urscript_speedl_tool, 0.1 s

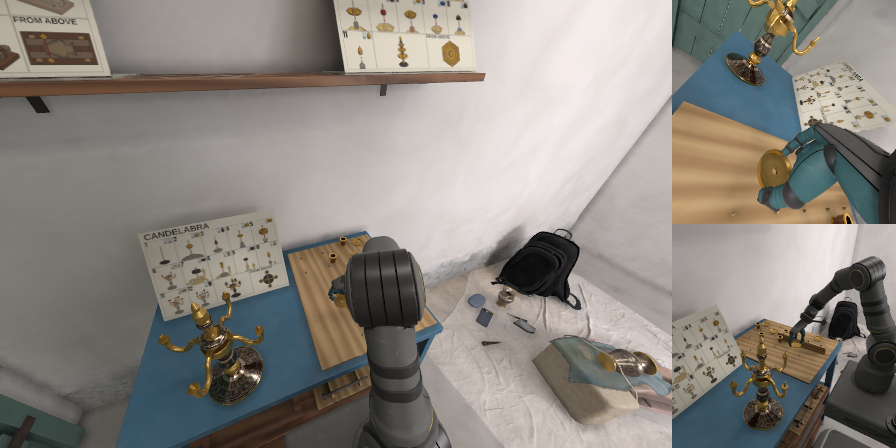R 18 603 430, 0 100 1, -98 0 18, 30, tips 13 9 104, 13 67 106, 5 37 56. Base. Camera 707, 0 59 81, 100 0 0

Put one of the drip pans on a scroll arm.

speedl(in_tool([0.120, 0.143, -0.120, 0.00, -0.01, -0.58]), a=5)
rq_move(206)
set_thumb([0.000, 0.000, 0.000])
set_index([0.000, 0.000, 0.000])
set_middle([0.000, 0.000, 0.000])
set_base([0.000, 0.000, 0.00])
